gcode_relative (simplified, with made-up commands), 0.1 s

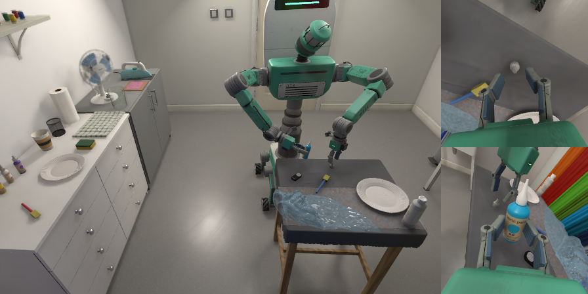R 539 -67 98, 50 81 -29, 86 -42 29, 33. L 568 81 59, 0 0 -100, -54 84 0, 41. Base. Camera 1677 -527 1009, -80 -1 -60, 3 100 -4

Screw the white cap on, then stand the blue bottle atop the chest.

T1 G91 G1 X0.1 Y0.9 Z-0.3 A0.0 B0.0 C0.0 S0.0
T2 G91 G1 X-0.1 Y0.5 Z0.2
